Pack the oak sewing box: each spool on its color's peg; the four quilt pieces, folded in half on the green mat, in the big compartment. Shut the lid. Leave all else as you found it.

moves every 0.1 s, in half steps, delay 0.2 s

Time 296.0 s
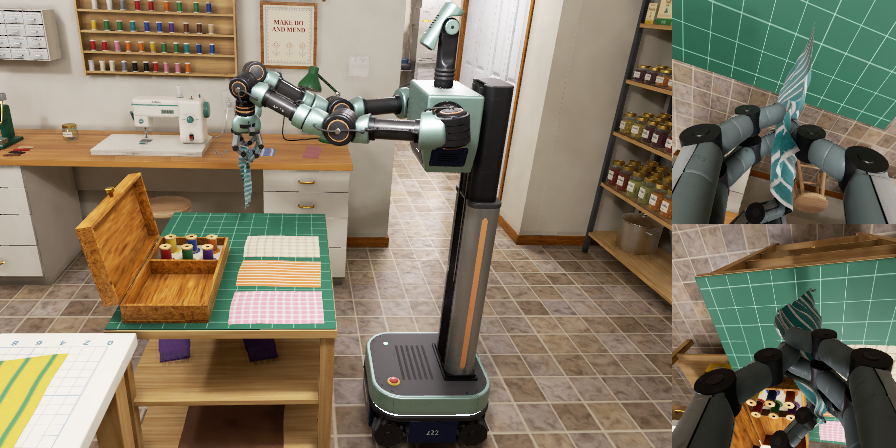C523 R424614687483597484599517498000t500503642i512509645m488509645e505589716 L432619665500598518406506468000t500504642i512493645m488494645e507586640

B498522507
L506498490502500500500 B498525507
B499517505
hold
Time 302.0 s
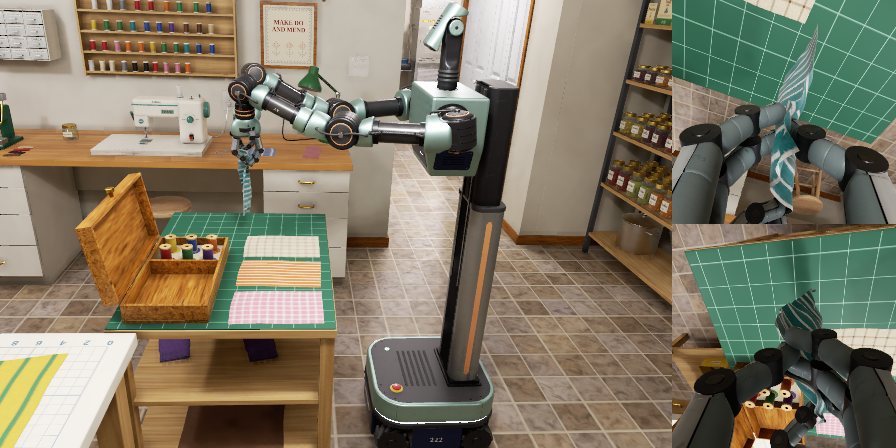C523 R425614675483597483599517500000t500503642i512509645m488509645e505589706 L433619653500598518406506466000t500504642i512493645m488494645e509586629

hold
hold
hold
hold
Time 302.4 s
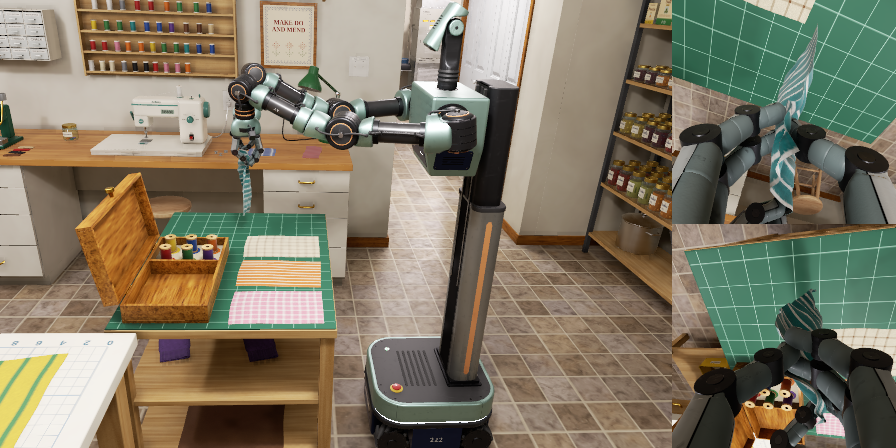C523 R425614675483597483599517500000t500503642i512509645m488509645e505589706 L433619653500598518406506466000t500504642i512493645m488494645e509586629

hold
hold
R506500500500500498500 L506500500
R508500502 L508502500500502500500
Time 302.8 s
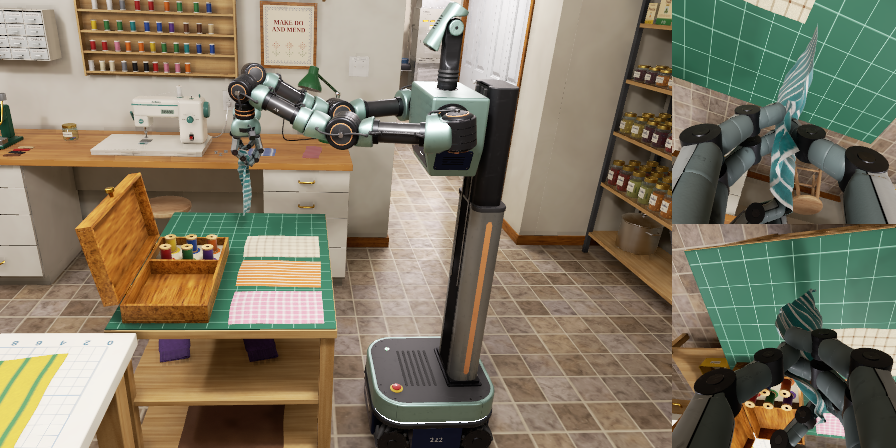C523 R425614675483597483599517500000t500503642i512509645m488509645e505589706 L433619653500598518406506466000t500504642i512493645m488494645e509586629

R512502505500502494500 L510508503500504498500
R516506505501504490500 L510512505498506498500
R518506507503506488500 L512514505498508498500
R520508507503506488500 L514516505500510496500
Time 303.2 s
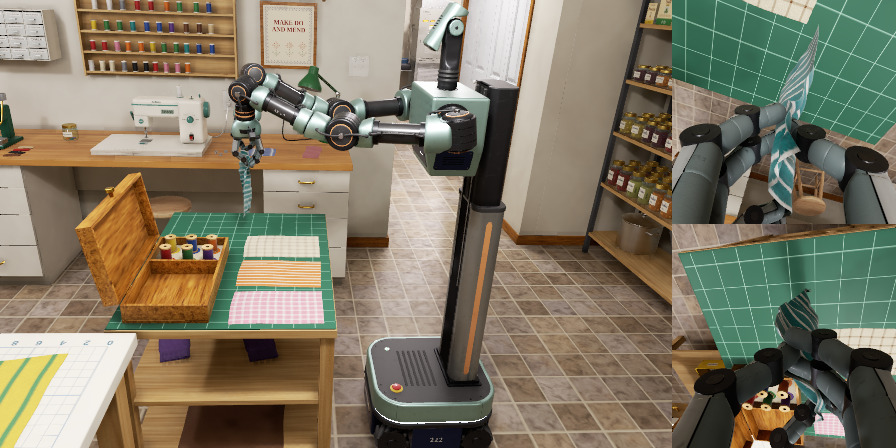C523 R426614675486598484599514499000t500503642i512509645m488509645e505589706 L434620654501598518406507468000t500504642i512493645m488494645e509587629

R522508507501506486500 L514518507500510496500
R522508507501504486500 L512518507498508498500
R520506509503504486500 L512516505498508498500
R518506507501504490500 L514514505500508496500
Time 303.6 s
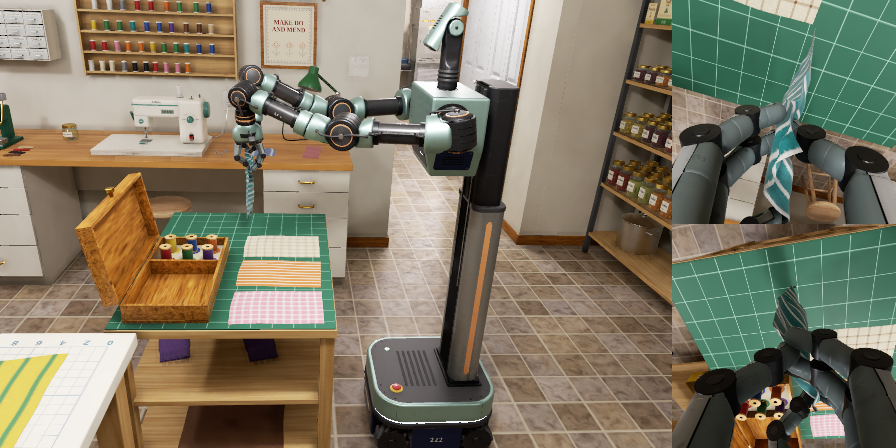C523 R430616676495599485600504494000t500503642i512509645m488508645e504587707 L436624655505598517404509474000t500504642i512493645m488494645e509587630

R514504503500504492500 L512508503500506498500
R512504503 L508504502
hold
hold
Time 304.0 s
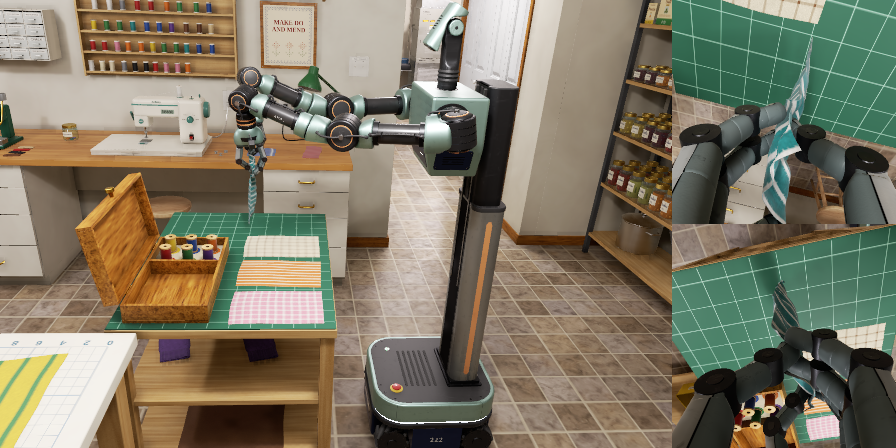C523 R432618677502599486600497492000t500503642i512509645m488508645e504585707 L437627656507598516403511479000t500504642i512494645m488494645e509588631

hold
hold
R504502500 L506502498
R504506500 L504506498500500502500
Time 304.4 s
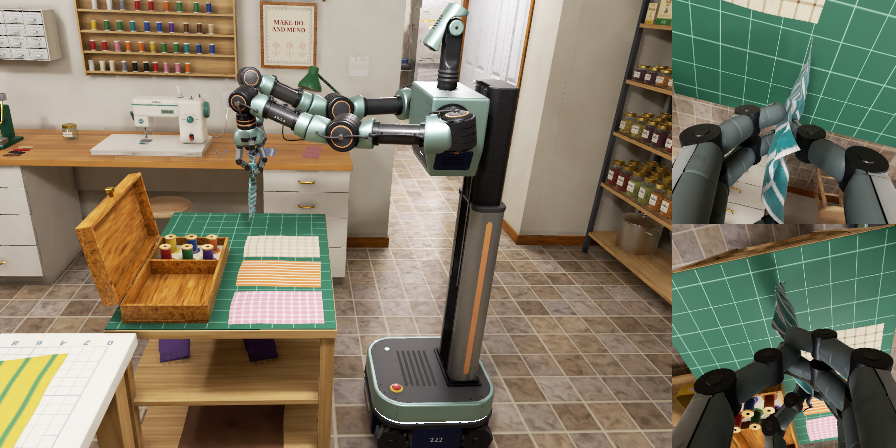C523 R432618678502599486600497492000t500503642i512509645m488508645e504586707 L437627656507598516403511479000t500504642i512494645m488494645e509588631

R502512500500500502500 L502512498500500504500
R500518500 L500518500500500506500
R498524500500500504500 L498524500500500508500
R496526500500500506500 L494528498499500510500
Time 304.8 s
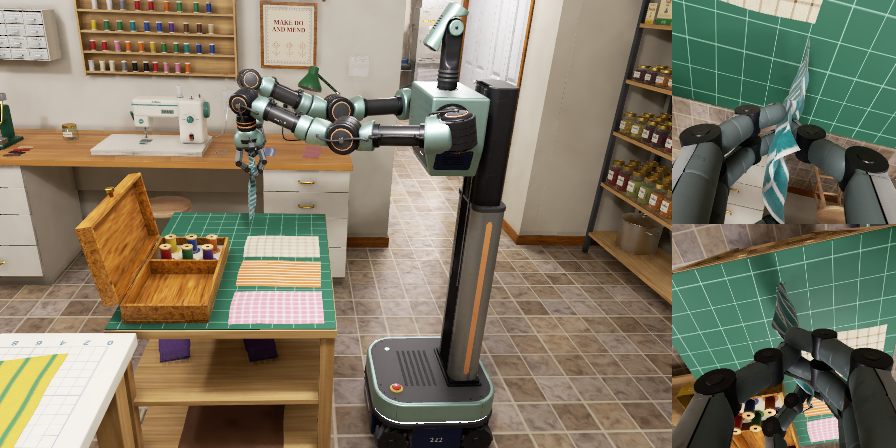C523 R432620677501599486600497492000t500503642i512509645m488508645e504587707 L436629656505599516403509479000t500504642i512494645m488494645e509590631

R494528500500500508500 L492528498499500510500
R492524500499500510500 L490524497499500510500
R490526499499500510500 L488524499499500512500
R488524499499500510500 L486524499499500514500
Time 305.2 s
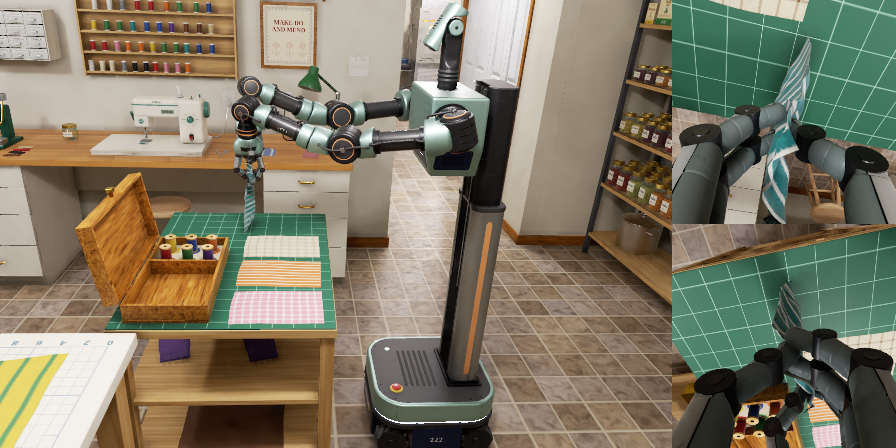C523 R430626677497599486600502492000t500503642i512509645m488508645e505591707 L434635656499599516402503479000t500504642i512494645m488494645e511597632

R486520499499500512500 L484520497499500512500
R484522501499500512500 L482520497499500512500
R482520499499500512500 L480520497499500512500
R480520499499500512500 L480520499499500512500
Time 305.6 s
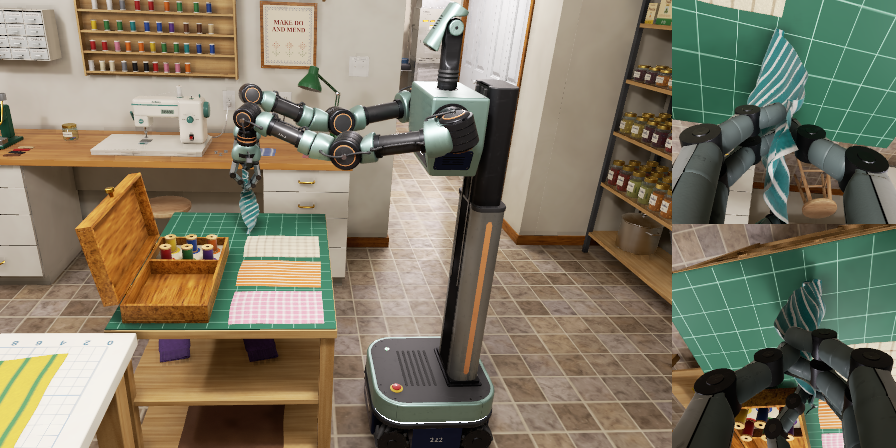C523 R426631677489598485599509492000t500503642i512509645m488508645e506597707 L430640655491598515402494479000t500504642i512494645m488494645e512602632

R480520499499500512500 L480518497497500514500
R480518501499500512500 L480518497499500514500
R480516501499500512500 L478516499499500512500
R478518499499500512500 L478518497499500512500
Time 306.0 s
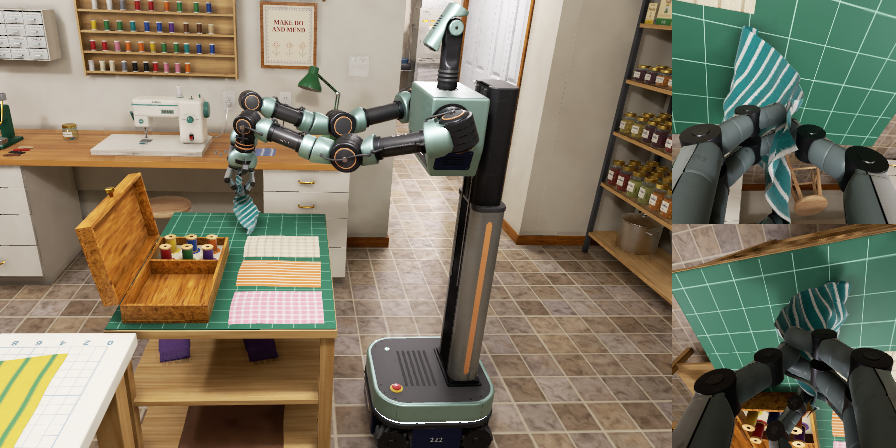C523 R421636677482597485598517492000t500503642i512509645m488508645e506599707 L424645655482597514403485479000t500504642i512494645m488494645e512604632

R478520499499500514500 L478518497499500514500
R480518499499500514500 L480518497499500514500
R482518499499500514500 L480518499499500514500
R480516499499500514500 L482518499499500516500
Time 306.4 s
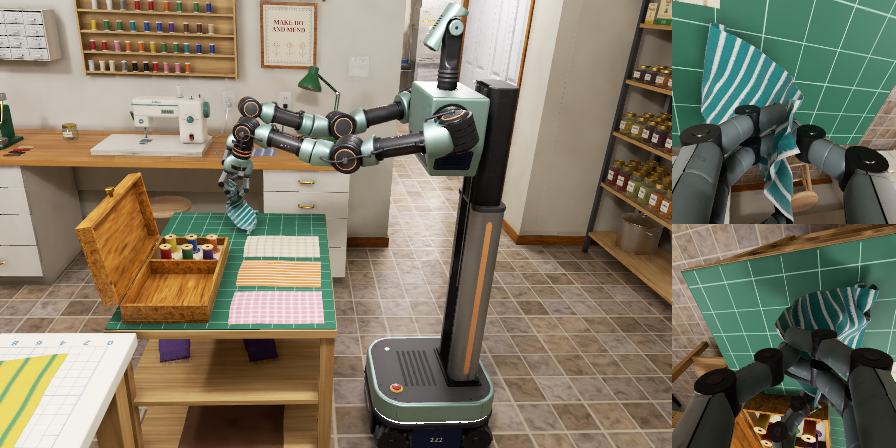C523 R415640676473595484596526492000t500503642i512509645m488508645e506601707 L418649655473595514405476479000t500504642i512494645m488494645e512604632

R482518499499500514500 L482518497499500516500
R482520499499502514500 L482518499499500516500
R482520499499502516500 L480520497499500514500
R482518499499500514500 L482520499499500514500
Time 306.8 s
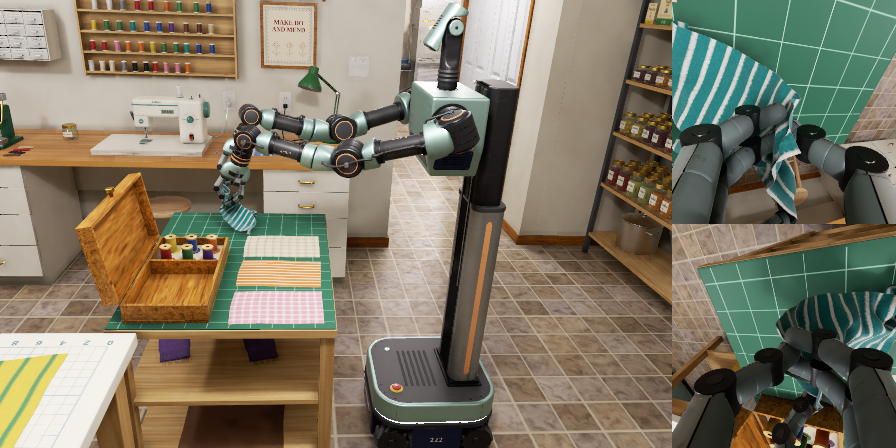C523 R410645676464592484593535492000t500503642i512509645m488508645e507603707 L413653654463592513408466479000t500504642i512494645m488494645e513607632

R482520499499500514500 L482518497499500516500
R482518501499500514500 L484520499499500516500
R484518499499500514500 L484516497499500514500
R488514499499500512500 L486514497499500512500
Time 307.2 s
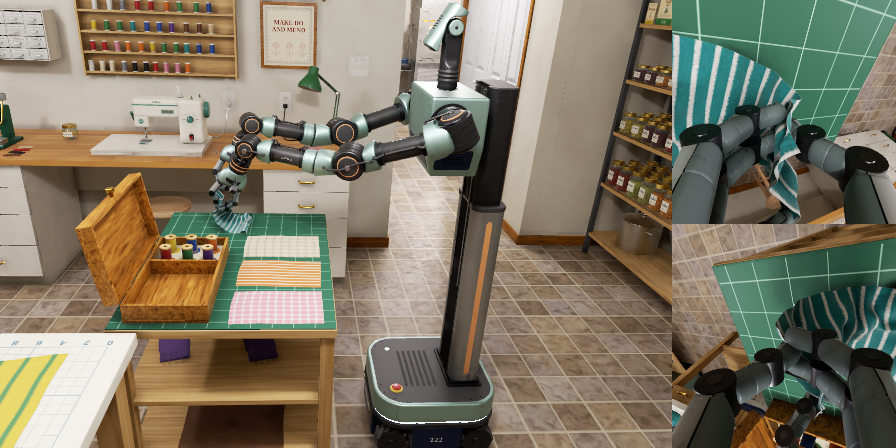C523 R405649676455588483589544491000t500503642i512509645m488508645e508606707 L408658654453588513412456480000t500504642i512494645m488494645e514610631

R494510500500500508500 L492508498500500508500
R496504500 L498504500
L502500500500500502500
R504496502500500502500
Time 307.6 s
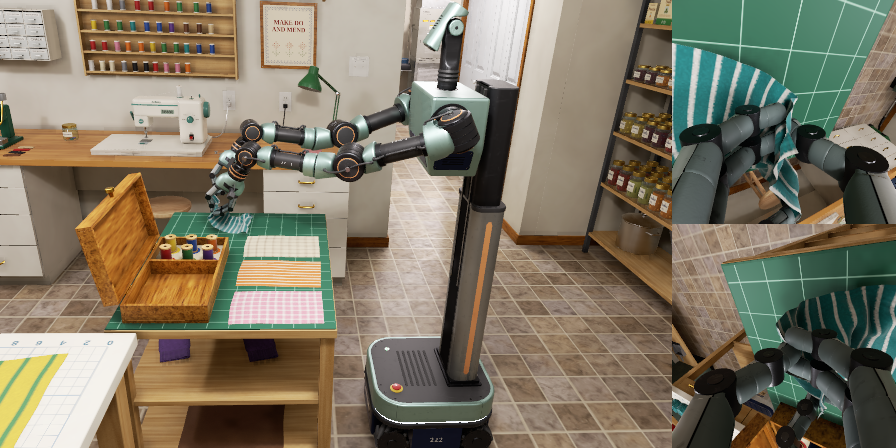C523 R402652675449584483586550491000t500504642i512509645m488508645e509608707 L405661654447584512416450480000t500504642i512494645m488494645e514610631

R506498502 L506498498
hold
hold
hold
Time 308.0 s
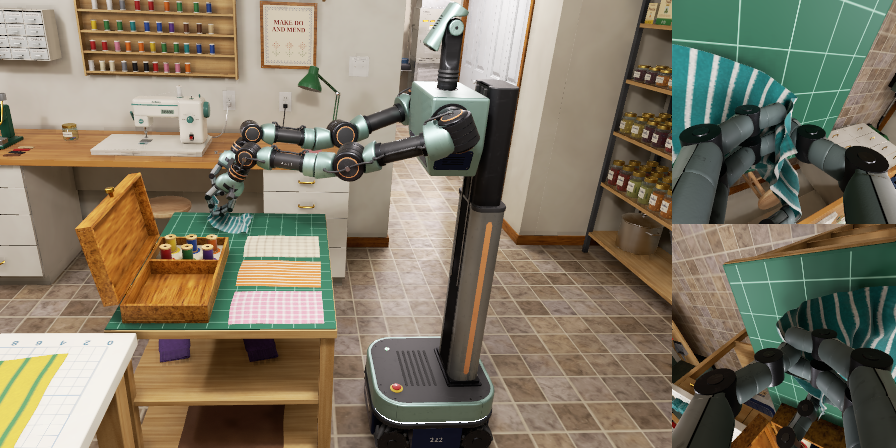C523 R401653675448584483586551491000t500504642i512509645m488509645e509608708 L404662654447584512416450480000t500504642i512494645m488494645e514610631

hold
R504496500
hold
R506496500
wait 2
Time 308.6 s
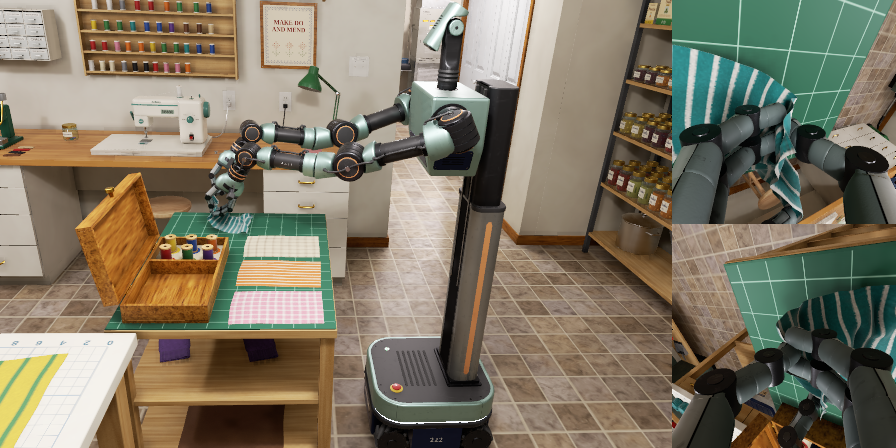C523 R401652675448584483585551491000t500504642i512509645m488509645e509608707 L404662654447584512416450480000t500504642i512494645m488494645e514610631

R504496500
hold
R508496500500500498500 L508498498
R512498501500500496500 L510498499500500498500
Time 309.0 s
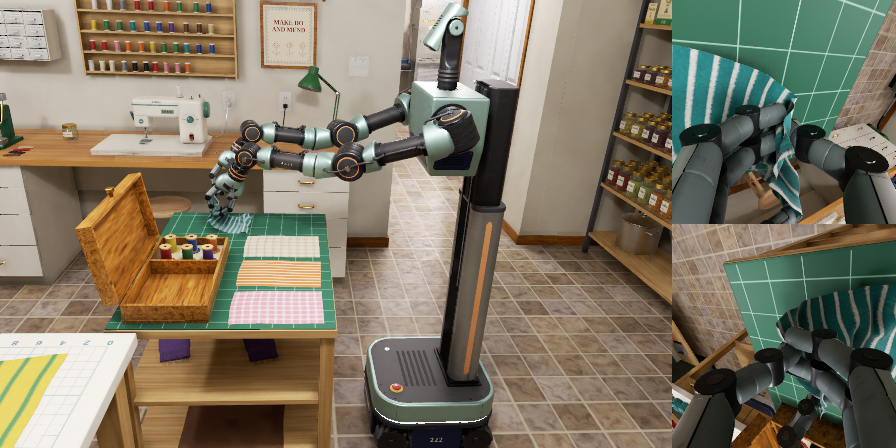C523 R401652675448584483586551491000t500504642i512509645m488508645e509608707 L404662654447584512416450480000t500504642i512494645m488494645e514610631

R518498501500500492500 L514498499500500496500
R524498501499498488500 L516498499500500494500
R528500502499498486500 L520500499500500492500
R530500502499500484500 L520498499501500490500
